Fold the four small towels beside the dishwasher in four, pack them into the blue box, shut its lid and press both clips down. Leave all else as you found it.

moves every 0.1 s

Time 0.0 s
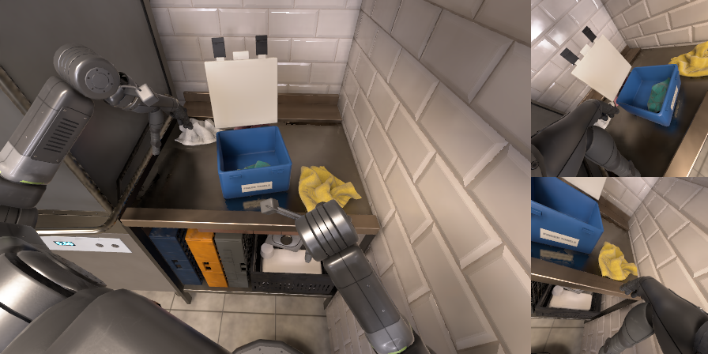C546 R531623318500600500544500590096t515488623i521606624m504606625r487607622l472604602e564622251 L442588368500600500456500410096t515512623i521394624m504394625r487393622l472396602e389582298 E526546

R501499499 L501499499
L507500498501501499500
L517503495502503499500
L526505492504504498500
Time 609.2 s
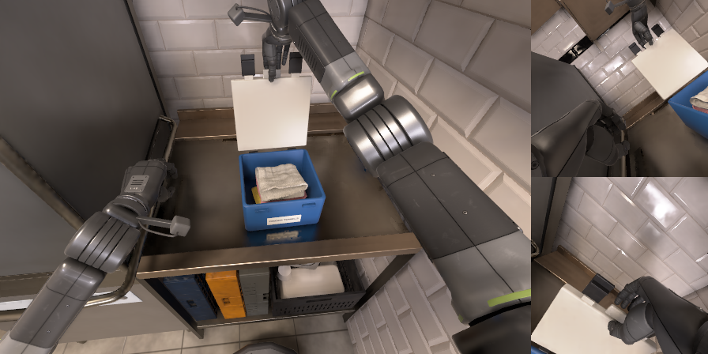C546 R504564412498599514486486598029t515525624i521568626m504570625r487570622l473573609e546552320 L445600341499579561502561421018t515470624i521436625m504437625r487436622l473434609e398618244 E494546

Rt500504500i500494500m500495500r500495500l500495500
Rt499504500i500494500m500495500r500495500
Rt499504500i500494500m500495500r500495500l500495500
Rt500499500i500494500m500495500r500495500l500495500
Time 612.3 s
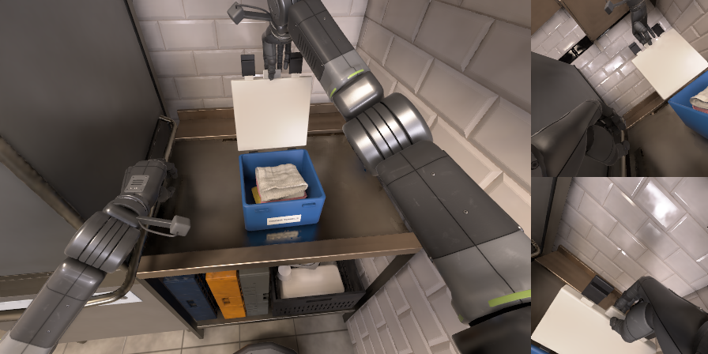C546 R504564412498599513485487598007t515531624i521552626m504553625r487554622l472549610e546551320 L445600341499579561502561421018t515470624i521436625m504437625r487436622l473434609e398618244 E494546

R503498486504500501500
R505497480506499501500
R505497476507499501500
R505498475508500501500
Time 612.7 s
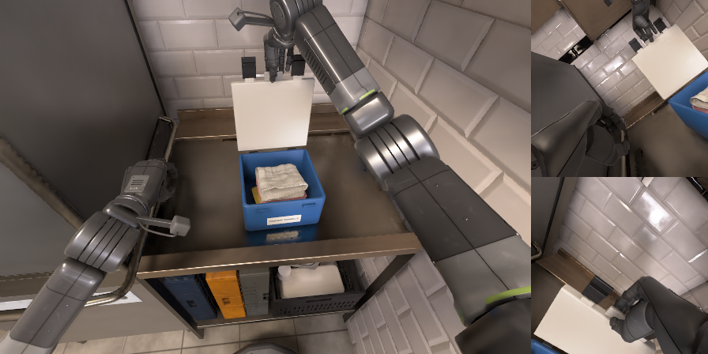C546 R505563405497598520485479597006t515531624i521552626m504553624r487553622l472549610e554562321 L445600341499579561502561421018t515470624i521436625m504437625r487436622l473434609e398618244 E494546

R505499474508500501500e524523497
R505500474507500501500t501514496m500498500
R506501474507500501500
R506502475507500501500
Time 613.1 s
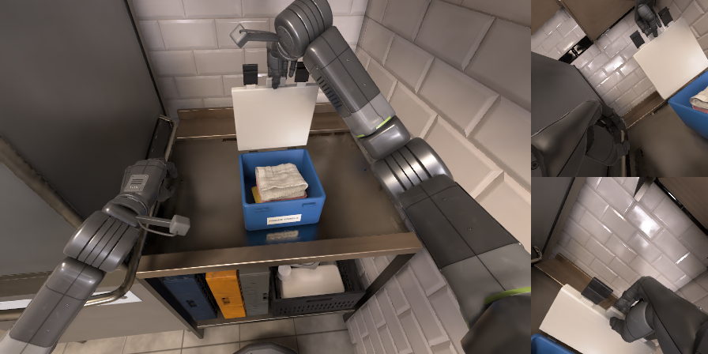C546 R506562394495595532486468594005t515532624i521551626m504552625r487552622l472549610e564571319 L445600341499579561502561421018t515470624i521436625m504437625r487436622l473434609e398618245 E494546

R505503475507500501500
R506504475507500501500
R506505475507500501500
R506507475507500501500
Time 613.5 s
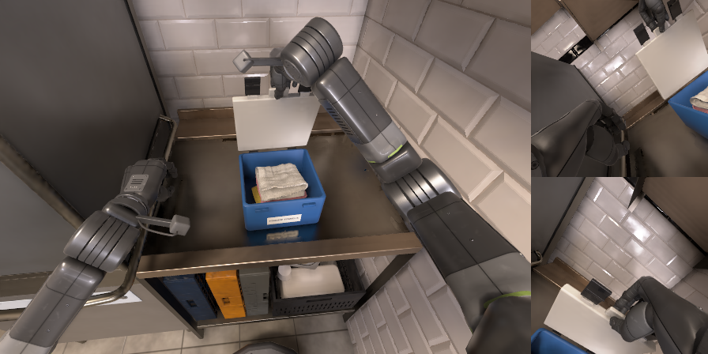C546 R508564384494591542486458590005t515532624i521551625m504552625r487552622l472549610e571580315 L445600342499579561502561421018t515470624i521436625m504437625r487436622l473434609e398618245 E494546

R506507476507500501500
R506508476507500501500
R506510477507500501500t500515496i500490496m500497499
R506511477506500501500
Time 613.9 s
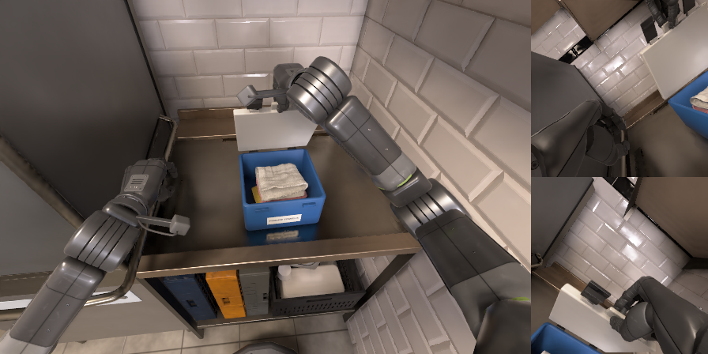C546 R509568374492585551487448584004t515533624i521551625m504552625r487552622l472549610e577588311 L445600342499579561502561421018t515470624i521436625m504437625r487436622l473434609e398618245 E494546

R506511477506500501500
R506512479507500501500e515514486
R505513480507500501500e515514485
R505514480507500501500e514516484
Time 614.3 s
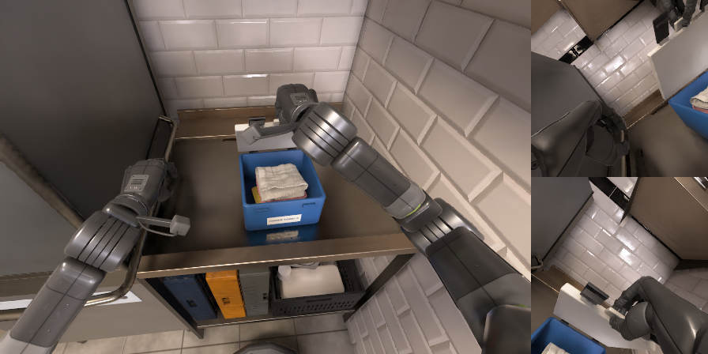C546 R511573366490580560488440579004t516532624i522550625m504551625r487552621l472549610e582595305 L445600342499579561502561421018t515470624i521436625m504437625r487436622l473434609e398618245 E494546

R505515481507500501500e512516484
R505512485505500501500
R504507490503500500500
hold
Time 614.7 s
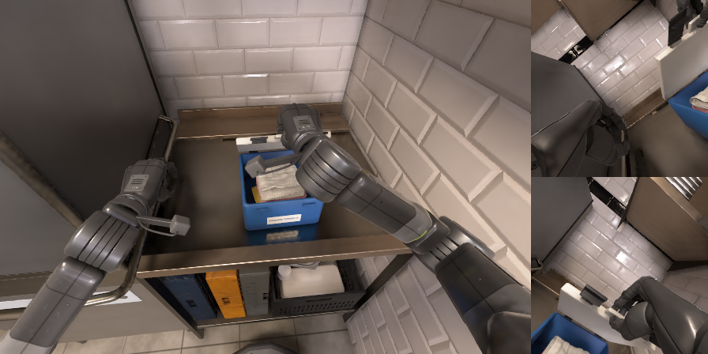C546 R511578359489575566489433574004t516532624i522550625m504551625r487551621l472549610e586600299 L445600342499579561502561421018t515470624i521436625m504437625r487436622l473434609e398618245 E494546

hold
R502499499
hold
hold
Re491512494
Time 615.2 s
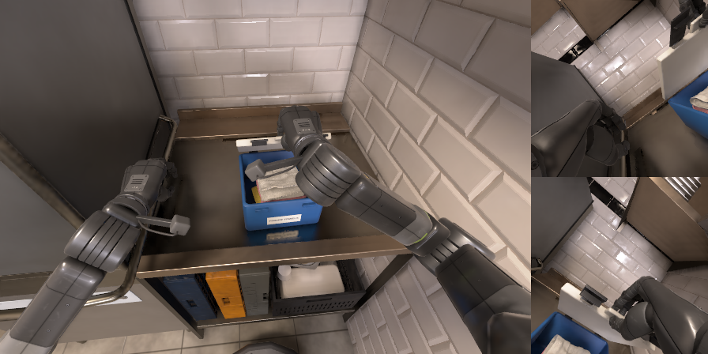C546 R512578359490574566488433574004t516532624i522550625m504551625r487551621l472549610e587601299 L445600342499579561502561421018t515470624i521436625m504437625r487436622l473434609e398618245 E494546

R502498500e480524488
Re475528485
Re472528484
Re470525484
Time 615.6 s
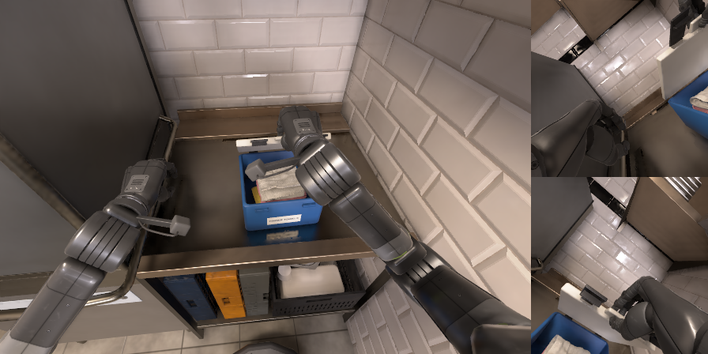C546 R511578359489575566488433574004t516532624i522550625m504551625r487551621l472549610e576612293 L445600342499579561502561421018t515470624i521436625m504437625r487436622l473434609e398618245 E494546

Re478517488
hold
hold
R503503495502500500500
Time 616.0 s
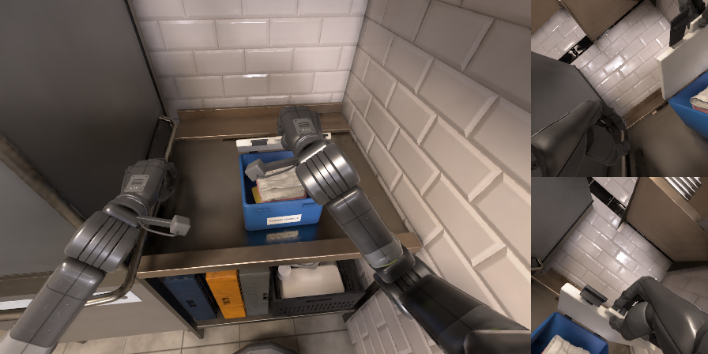C546 R512579359490574566489433573004t516532624i522550625m504551625r487551621l472549610e571616290 L445600342499579561502561421018t515470624i521436625m504437625r487436622l473434609e398618245 E494546

R504508490503500501500
R505513486504500501500
R505516484505500501500t500516495m500499500r500499499
R505518483506500501500
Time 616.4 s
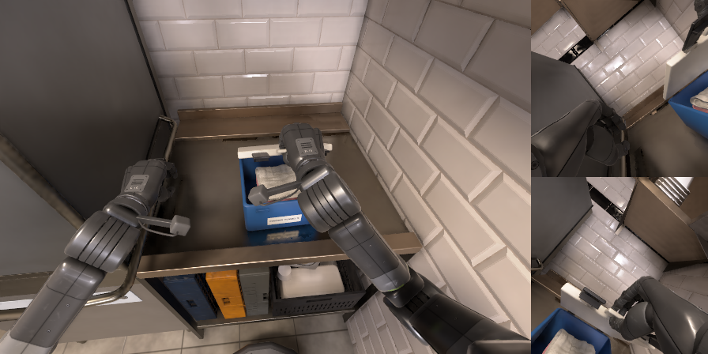C546 R513585353489569571490428569004t516532624i522550625m504551625r487551621l472549610e575621281 L445600342499579561502561421018t515470624i521436625m504437625r487436622l473434609e398618245 E494546

R504519484507500501500
R504520485507500501500
R504520486506500501500
R503521487506500501500
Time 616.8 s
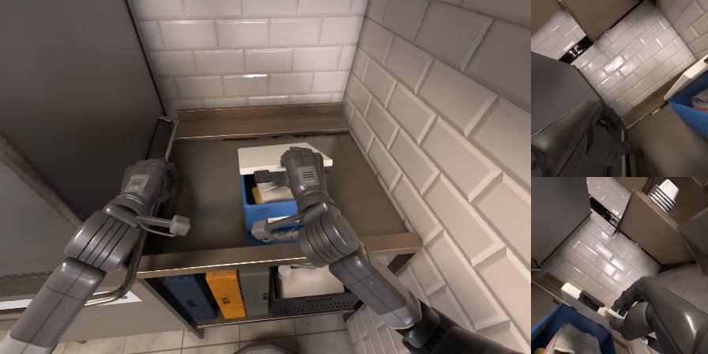C546 R514593348488562578491421561004t516531625i522550625m504551625r487551621l472549610e580627267 L445600342499579561502561421018t515470624i521436625m504437625r487436622l473434609e398618245 E494546

R503521488506500501500e513506470
R502517490505500501500
R502510494503499501500
R501505496
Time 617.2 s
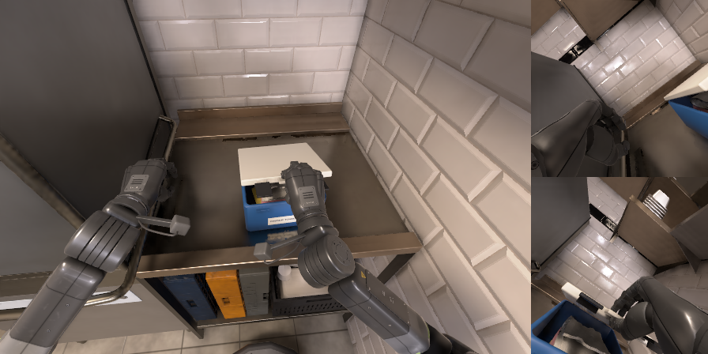C546 R514599345487556582491417555005t516531625i522550625m504551625r487550620l472549610e584628256 L445600342499579561502561421018t515470624i521436625m504437625r487436622l473434609e398618245 E494546

R501501498500500500500
hold
Ri498492497
R501500498
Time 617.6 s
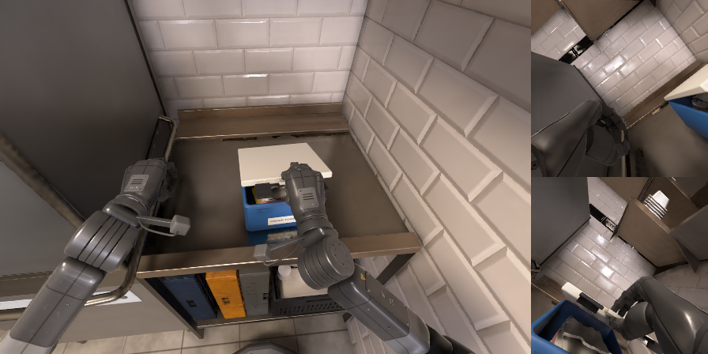C546 R514600344488556582491417555005t516531625i522550625m504552625r487550620l472549610e584629256 L445600342499579561502561421018t515470624i521436625m504437625r487436622l473434609e398618245 E494546

R501503497501500501500
R501508496502500501500
R502512495503499501500
R502516494504499501500
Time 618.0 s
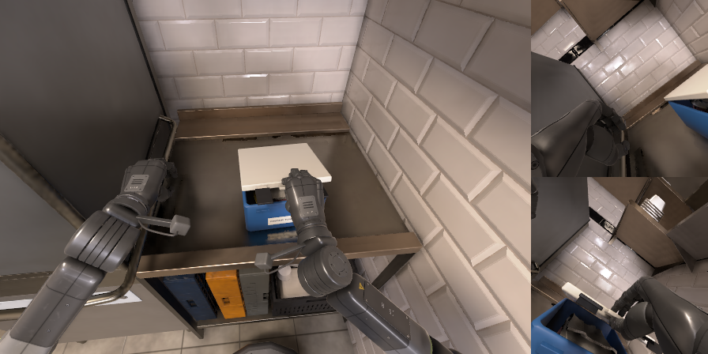C546 R514604343487552585492414551005t516531625i521550625m504552625r487550620l472549610e585629251 L445600342499579561502561421018t515470624i521436625m504437625r487436622l473434609e398618245 E494546

R502517494504500501500
R502517494504500501500e502501483
R502518495504500501500e503500485
R501518496504500501500e502499487
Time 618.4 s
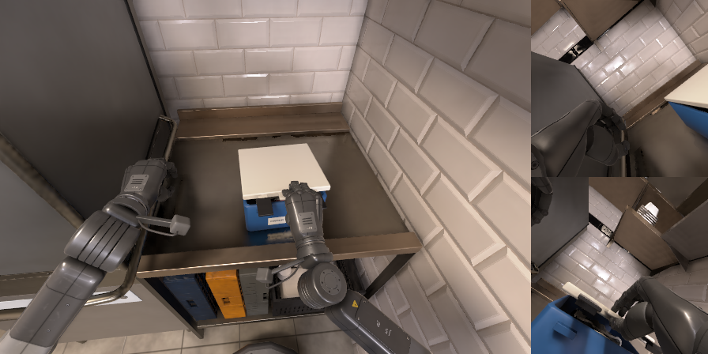C546 R515611341487545588493411544006t515531625i521550626m504552625r487550620l472549610e586630243 L445600342499579561502561421018t515470624i521436625m504437625r487436622l473434609e398618245 E494546

R501518496504500501500e501499489
R501518496504500501500
R501514497503499501500
R501509498501499501500
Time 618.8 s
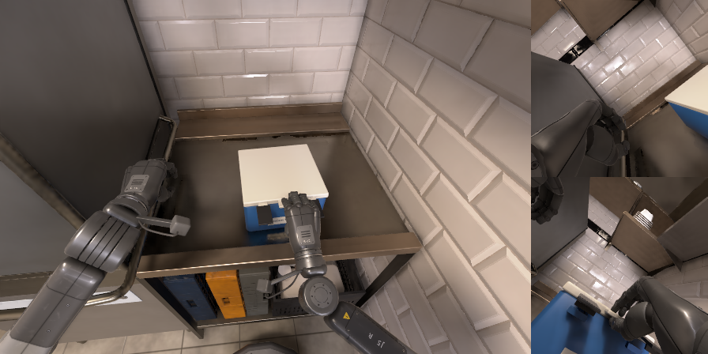C546 R515617340486538591494408538006t515531625i522551626m504553625r487550620l472549610e586630240 L445600342499579561502561421018t515470624i521436625m504437625r487436622l473434609e398618245 E494546

hold
Rt500517494m501495498
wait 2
R501501500t500508498i499494498m500498499
R501500499t500499500i500499500m499501500r500499500
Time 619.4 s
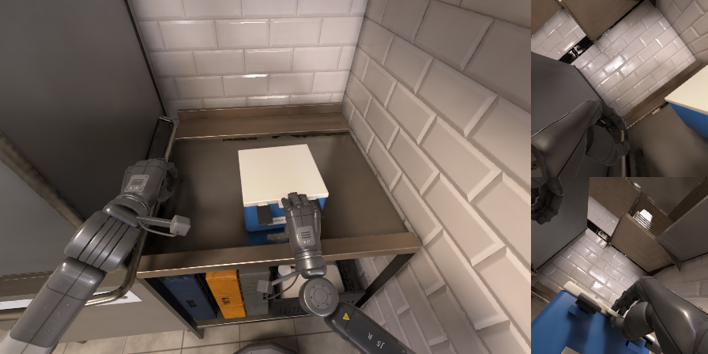C546 R515618340486538591494408538006t515532624i522552626m505553626r487551621l472549610e586629240 L445600342499579561502561421018t515470624i521436625m504437625r487436622l473434609e398618245 E494546

R501500499499500500500t500498500i500501500m499502500r500501500l500501500
R501500499t500498500i500501500m500503500r500502500l500502500
R501500499t500498500i500501499m500503500r500503500l500503500
R501500498t500497500i500502500m500503500r500503500l500504500
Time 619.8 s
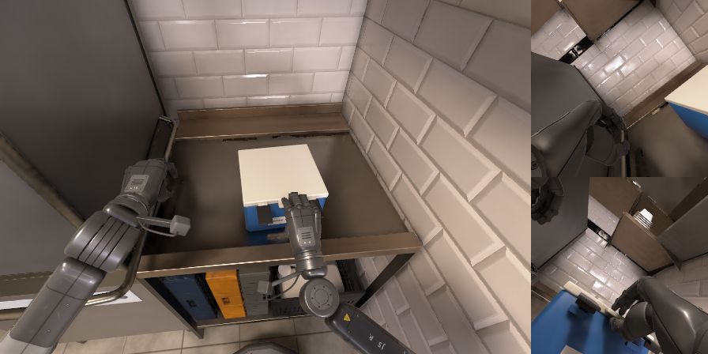C546 R515618340486539591494408538011t515530625i522555627m504556626r487553621l472551610e586629239 L445600342499579561502561421018t515470624i521436625m504437625r487436622l473434609e398618245 E494546

R501499495t500493500i500512499m500509500r500511500l500510500
R501499492t500496500i500513499m500509500r500509500l500513500
R502498490t500499500i499509499m500507500r500509500l500510500
R502498488t500503500i499502500m500502500l500507500
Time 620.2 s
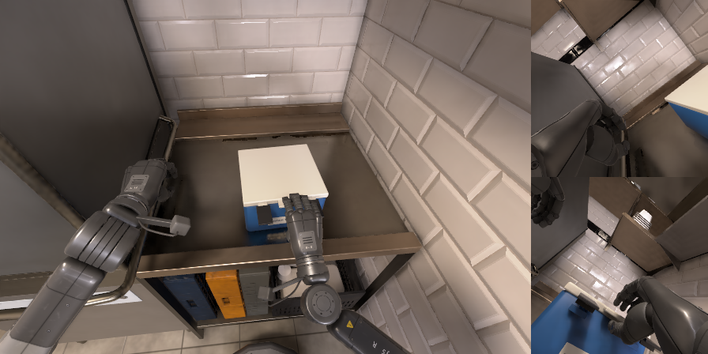C546 R515618336486539591494408538026t515525625i522567625m504565626r487563621l472563610e588629237 L445600342499579561502561421018t515470624i521436625m504437625r487436622l473434609e398618245 E494546

R502497489l500505500
R502496493
R501498497
R500499499
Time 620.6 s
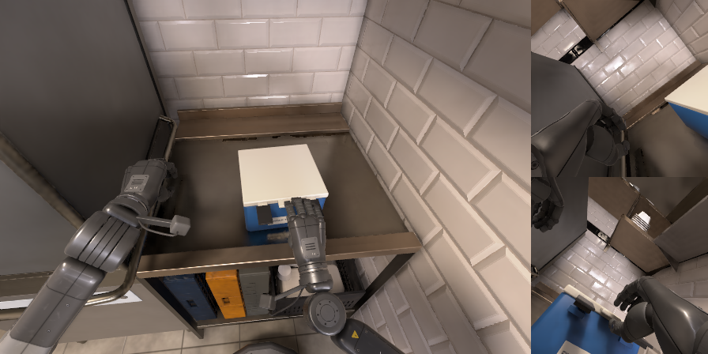C546 R516617333486539591494408538023t515528625i521566626m504565626r487566621l472568610e589628234 L445600342499579561502561421018t515470624i521436625m504437625r487436622l473434609e398618245 E494546

hold
hold
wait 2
R500500502
R500501503
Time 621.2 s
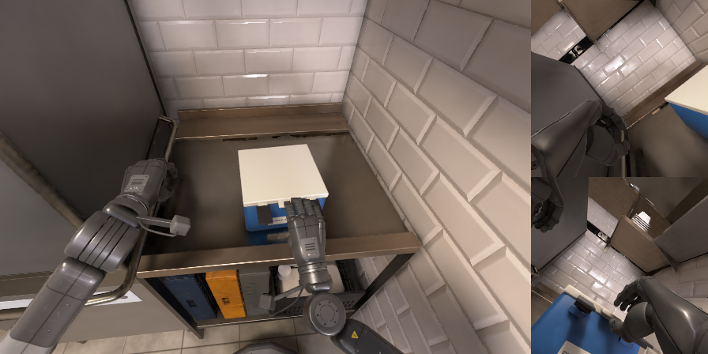C546 R516617333486539591494408538023t515528625i521566626m504565626r487566621l472568610e589628234 L445600342499579561502561421018t515470624i521436625m504437625r487436622l473434609e398618245 E494546

hold
hold
hold
Le503503498
Le513511496
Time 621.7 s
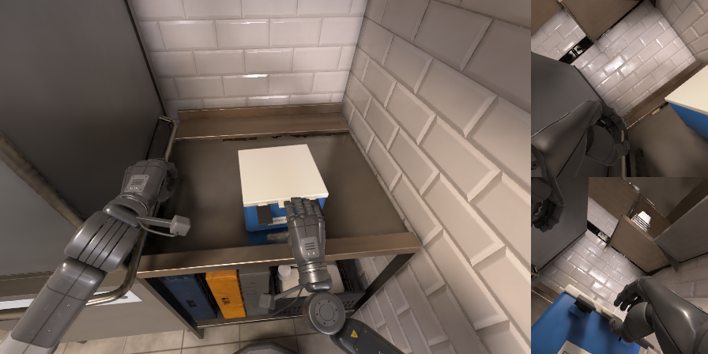C546 R516617333486539591494408538023t515528625i521565626m504565626r487566621l472568610e589628235 L445600342499579561502561421018t515470624i521436625m504437625r487436622l473434609e398618245 E494546

Le523517494
Le528519494
Le527516495
Le518510497
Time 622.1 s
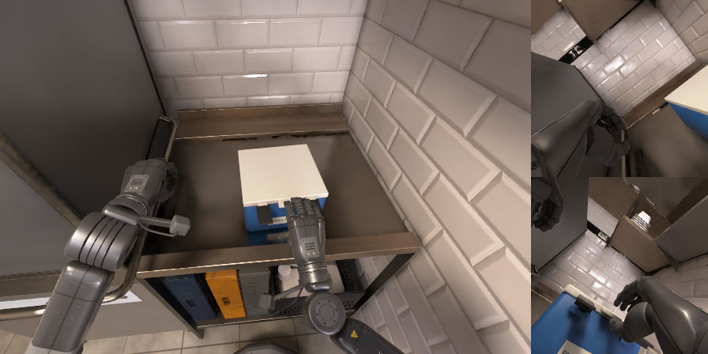C546 R516617333486539591494408538023t515528625i521565626m504565626r487566621l472568610e588628235 L445600342499579561502561421018t515470624i521436625m504437625r487436622l473434609e409625243 E494546

hold
hold
R500497501499501500500t500503500i500496500m500497500r500499501l500497500 L507499506498501500500t500499500i500502500m500502500r500503500l500503500
R501494500498501500500t500506500i500494500m500494500r500496501l500494500 L516497512496502500500t500496500i500505500m500505500r500505500l500505500
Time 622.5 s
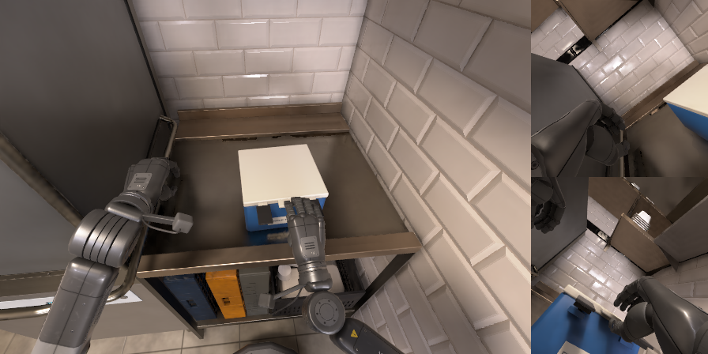C546 R516616333487540591495408539020t515529625i521564626m504564626r487565622l472567610e588628235 L447600343499580560501560420017t515470624i521437625m504438625r487438622l473435610e412626245 E494546

R502492501497501500500t500506500i500493500l501494500 L523496517495503501500m500505500r500505500l500505500
R502491501496502499500t500506500i500493500m500494500r500494500l501494500 L528496520493504501500i500505500m500505500r500506500l500506500
R502490501496502499500t500505500i500493500m500494500r500494500l500494500 L530495521492504500500t500497501i500505500m500505500r500506500l500506500
R503490501496502500500t500505500i500493500m500494500r500494500l500494500 L530495521493504500500t500497501i500505500m500505500r500506500l500506500
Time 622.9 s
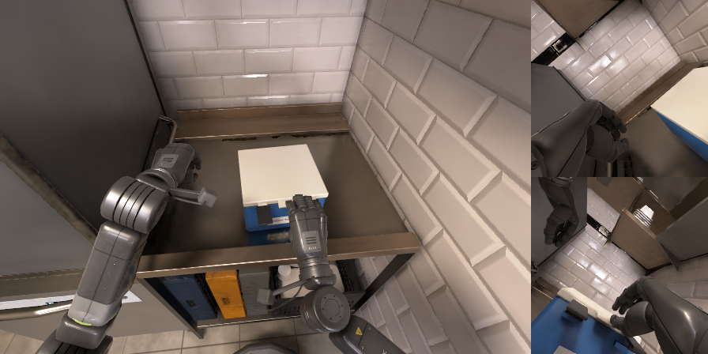C546 R517613333489545589495411545005t515536625i521555626m504556626r487558622l472559610e586629233 L459598351502586551496551414006t515466625i521444626m504444626r487445622l473443610e419624260 E494546

R504492501496502500500t500505499i500494499m500494499r500494500l500494500 L530498519493504500500t500496500i500506500m500506500r500505500l500505500
R504493500496503499500t500505500m500495500r500494499l500495499 L531499518493503500500t500494500i500505500e515487532
R506494500496503499500m500499500 L532501517494503500500t500494500e505482531
R507496501497503500500t501508497i500494498m500498499 L531503516494503501500t500495500e499479529
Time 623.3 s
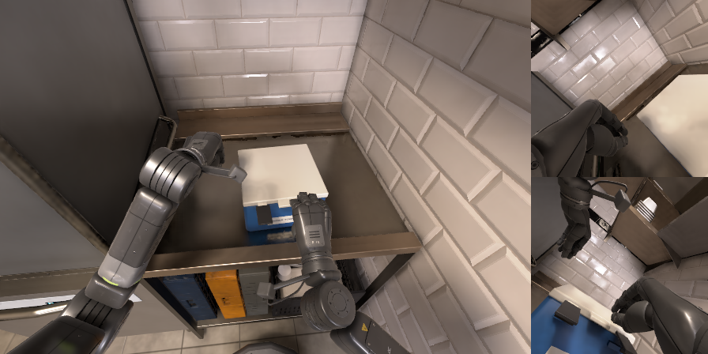C546 R519610333493550586496414550000t515540625i521552626m504551626r487552621l472553609e584630234 L473599359503591542491542410000t515460625i522448626m504449626r487449622l472447610e425618274 E494546

R508497502497503500500t502521491i499488495m501494497 L531505516494502501500t501491497i499506498m500503499e500476529
R509498502497504500500t503524489i498486494m501493497 L532505515494502500500t501484493i499510496m500504497e502476528
R510498501497504500500t502514494i498491496m500497498 L532505515494503500500t502483493i499510496m500504498e505475527
R510498501497503500500t501504499i500495498m499500500 L531505515494503500500t501489496i499508497m500502499e508475525
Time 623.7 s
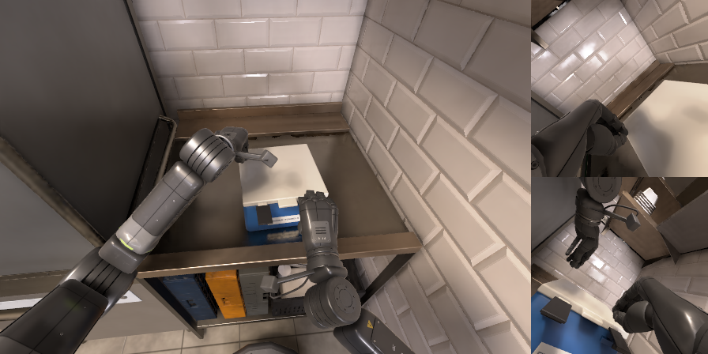C546 R523609333498554584499416554000t514544623i519552626m504549624r487552621l472553609e584630234 L487601365504594533488533406000t515456624i522449626m504451625r487449622l472447610e426607287 E494546

R510498501497503500500t501500499i502497499m500501500 L531505515494502500500t501496498i499504498m500501500e516480521
R509498501497504500500t501499499 L531507514494502500500t500499499i499502499m501500500
R510499501497503500500 L530510513495502501500
R510500501498502500500 L529512512496501501500
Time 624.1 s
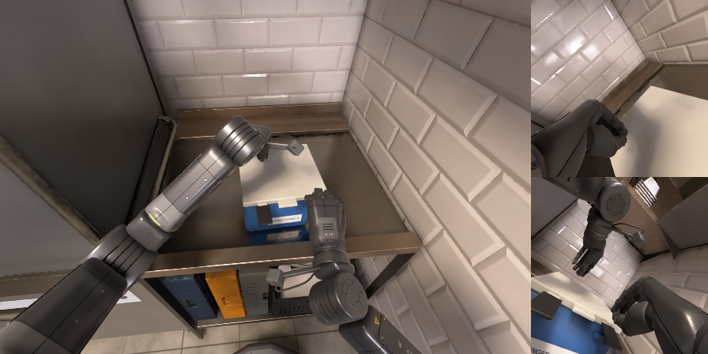C546 R528609334501558581502419558000t514541623i521551625m504550624r487552621l472553609e585630234 L500605371503597524485525404000t514458624i521449626m504450625r487449622l472447610e435600294 E494546

R510502501498502500500 L527516511497500500500
R509503501498503500500 L523519509497500500500
R507502500 L516517506e512497502
R504501500499501499500 L508511503e502497502
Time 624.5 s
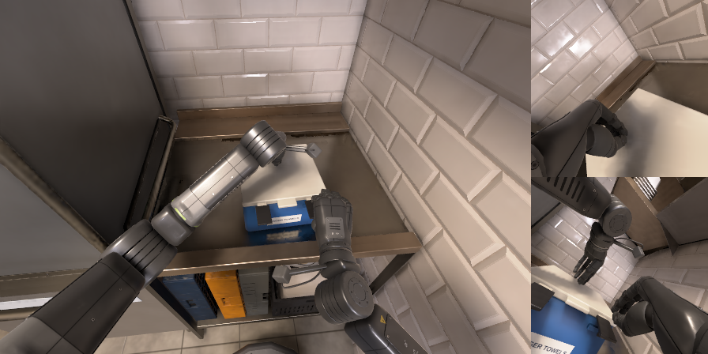C546 R532611334504560580503420560000t514541623i521551625m504550625r487552621l472553609e586629233 L509613375503598521485521403000t514458624i521449626m505450625r487449622l472447610e444599296 E494546

Rt501503500 L502506500
R499499499500500500500
Lt502485494i499509496m500504498
Lt504474487i498516493m500507496
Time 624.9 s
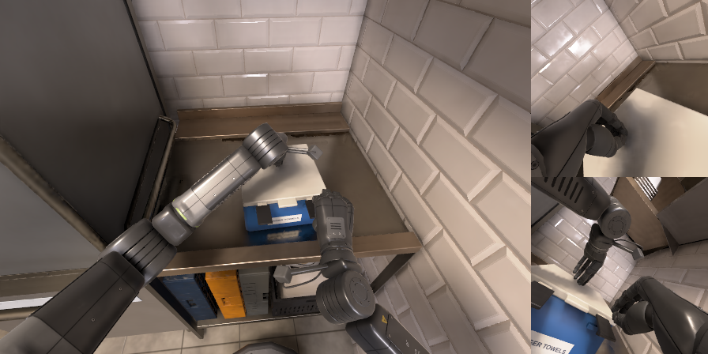C546 R532611334504560580503420560000t514542623i521551625m504550625r487552621l472553609e587629233 L510614375503598521485521403000t514456623i521449625m504451625r487449622l472447610e444598297 E494546

Lt505468482i498519491m500509495
R499499500 Lt503477488i498515494m500507497
L498499500t502487493i499510495m501504498
R498498499 L497500500t501496498i499505498m501501500
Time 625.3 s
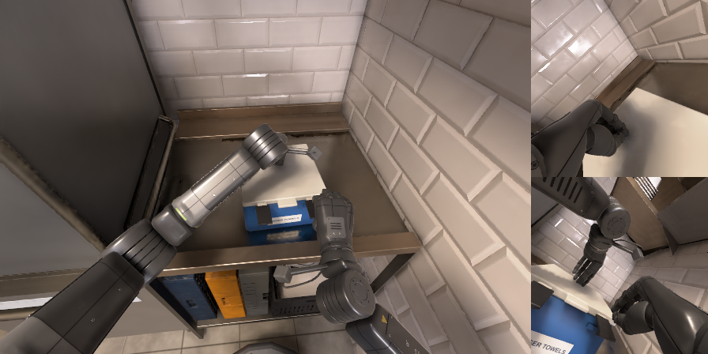C546 R532611334504560580503420560000t514542623i521551625m504550625r487552621l472553609e587629233 L509614375503598521485521403000t514452621i524451625m504451625r487449622l472447610e444598296 E494546

Lt500505501i498499500m501499500
L498500500
Li500501500
Lt500503500i500501500m499499501
R499501499 Lt501490496i499508497m500502499
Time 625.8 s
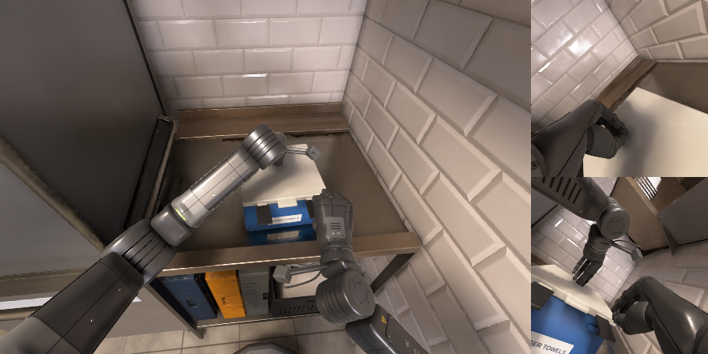C546 R532611334504560580503420560000t514542623i521551625m504550625r487552621l472553609e586629233 L509614375503598521485521403000t514456621i523448626m504451624r487449622l472447610e444598296 E494546

R499504499 L499500500t503477489i498515493m500506497
R499507498 L499501500t505471485i497518491m501508496
R499510497 L499502499
R499512497501500500500 L499503499t504483490i495510495
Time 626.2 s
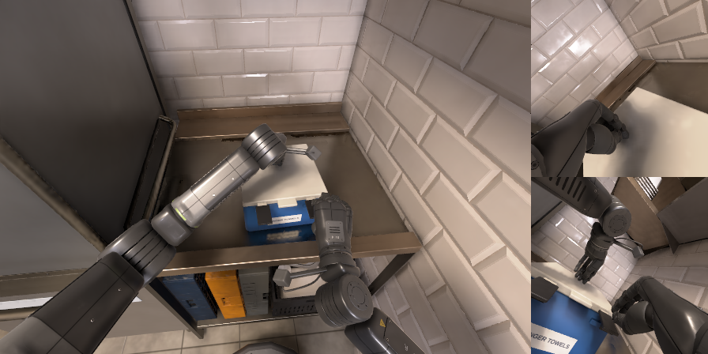C546 R532614334504560580503420560000t514542623i521551625m504550625r487552621l472553609e587629231 L509614375503598521485521404000t514443617i521455623m503453623r487449622l472447610e444598296 E494546

R499512497503500500500 L499504499t505485491i498513494
R499513497504500500500 L499505499i499513493
R500513497504500500500 L499506499499500500500t505485491
R500514498505500499500 L499507500t504491496i500510494m501505498
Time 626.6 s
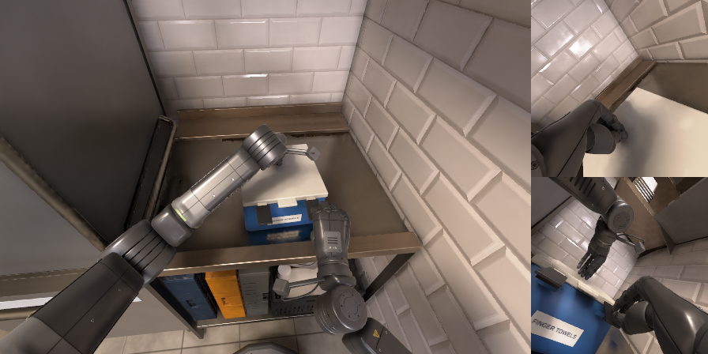C546 R532619333504556583503417556000t514542623i521551626m504551625r487552621l472553609e587628226 L509615376503598522485522404000t513443617i521455623m503452623r487449622l472447610e444599296 E494546

R499513500506500499500 L499508500t502498501i501505497m501503500
R498513502506500500500 L499509499t502506505i503499499m501500501
R498514504506500500500 L498510500t502514508i504493501m501498502
R499512505505500499500 L499511500t499515507i501495501
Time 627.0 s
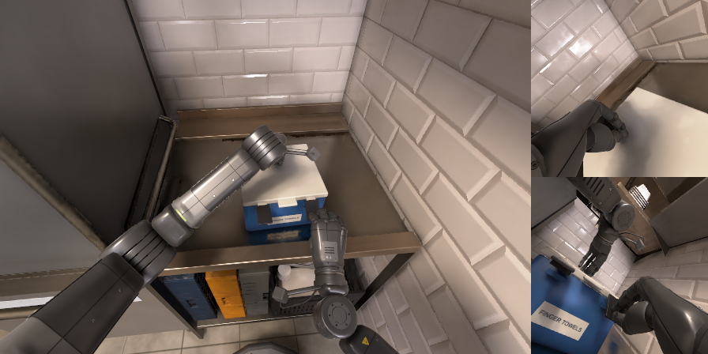C546 R532625333504548588503412548000t514542623i521551626m504551625r487552621l472553609e587628226 L509615376503598522485522404000t514442619i523453622m503452624r487449622l472447610e444599297 E494546

R499508504504500499500 L499511500i501496501
R499505503503500500500t500501499 L499512500t498515504
Rt502513495i499492497m500497499 Li502497501
Rt504525488i498485493m500493497 Lt497515504i502497502
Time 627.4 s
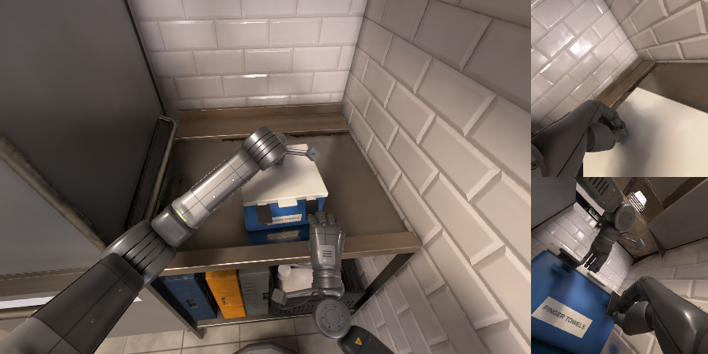C546 R532628334504543590502410543000t514542623i521551625m504550625r487552621l472553609e587628227 L509615376503597522485522404000t514443619i523452622m503452623r487449622l472447610e444599297 E494546

Rt505532482i498481490m501491495
Rt506531483i499480490 Lt496514505m499498503
Lt496514504i502496502
Rt506528484
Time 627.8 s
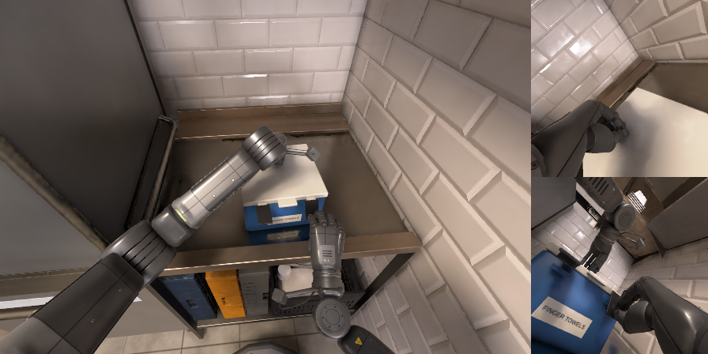C546 R532627334504543590503410543000t514547622i522551625m506550625r487552621l472553609e587628227 L509615376503597522485522404000t514445619i524452623m503453623r487449622l472447610e444599297 E494546

R500500502t504521489i498484493m499493497 Lt495514504i502496502
Rt502513494i498489496m498496498
Rt501505497i500493498m498498499 Li502497501
R499500502t501496500i504497499m499500500 Li502498501
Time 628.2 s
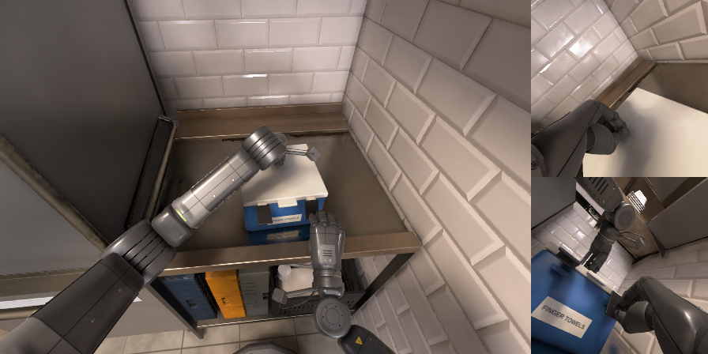C546 R532628334504544590503410543000t514546622i521552626m503551625r487552621l472553609e587628227 L509615376503597522485523404000t514446619i525451624m503453623r487449622l472447610e444599297 E494546

Rm500501500
Ri500499500 Li501498501
hold
R499501502
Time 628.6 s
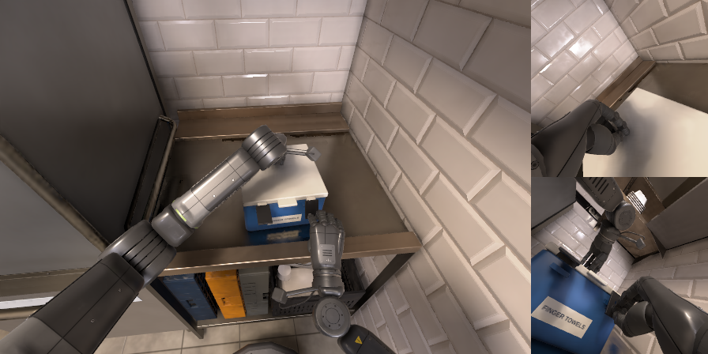C546 R532628335504544590503410543000t514542622i522552626m503551625r487552621l472553609e587628227 L509615376503597522485523404000t515447619i526451624m503453623r487449622l472447610e444599297 E494546

R499502503501499500500t502511496i499493497m500496499
R499503504502497500500t503523489i498486494m501493497
R499504505503497499500t504528485i498483492m501491496
R498504505503497499500t503518491i498489495m501495497
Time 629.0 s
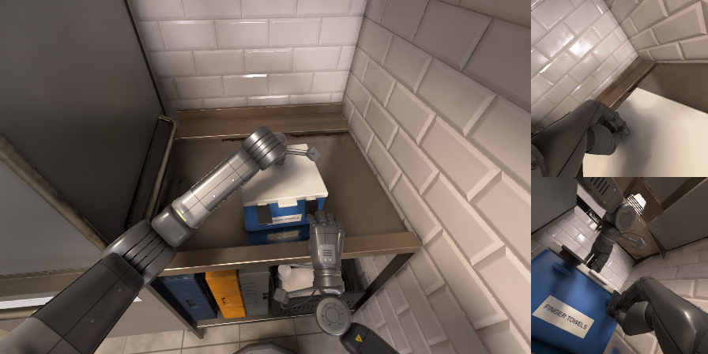C546 R532629336502541591501409541000t513547620i522550625m503550625r487552621l472553609e589627229 L509615376503597522485523404000t515448619i526451624m503453623r487449622l472447610e444599297 E494546

R498505505503498500500t502508496i499494497m501497498
R498504505503499500500t502499500i502498500m501499500
R498503506503499500500t500494501i501501501m500500501
R498502506503500500500i500501501
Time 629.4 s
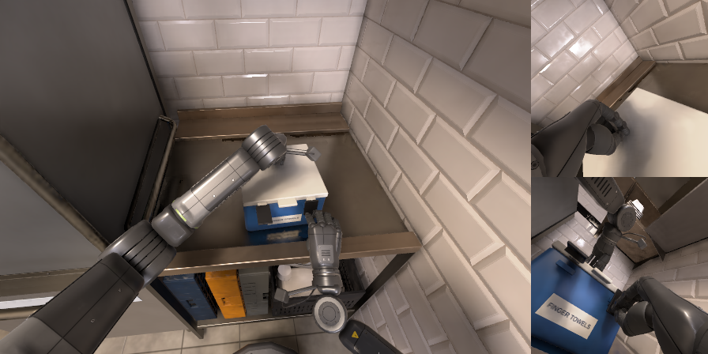C546 R531630338500536593500407536000t513545621i523551626m504551626r487552621l472553609e590627232 L509615376503597522485523404000t515448619i526450624m503453623r487449622l472447610e444599297 E494546

R498502506503500500500
R498503508502500500500m500500499
R498504509
R498504510 L499512500
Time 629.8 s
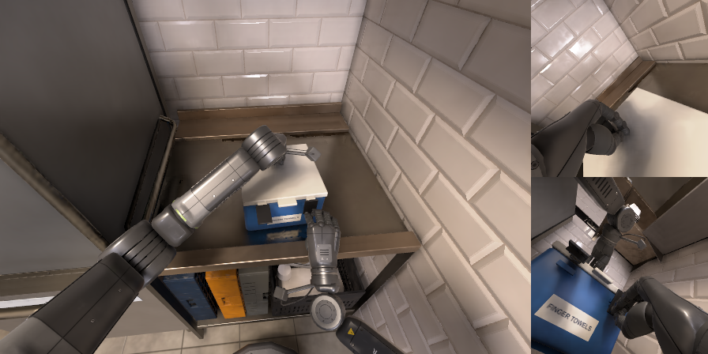C546 R531631339499533594500406533000t512542621i522548625m504551625r487552621l472553609e589628235 L509615376503597523485523404000t514448620i526450624m503452624r487449622l472447610e444599297 E494546

R499503509500500499500
hold
R499502507500501500500m500499499
hold
